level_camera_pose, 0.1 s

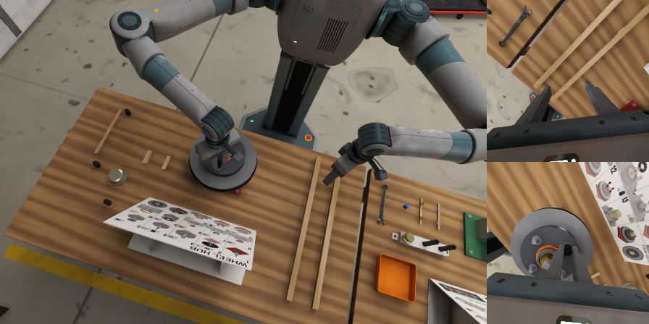R -31 881 372, -1 100 0, -84 -1 -55, 18. L 371 865 332, 0 100 0, -81 0 -59, 80. Base. Camera 1044, 6 92 39, 100 -6 0
R492720343499600500416499445018 L593716333500600500419500441080 B500500500

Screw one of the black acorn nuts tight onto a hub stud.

R492721343500600500415500448000
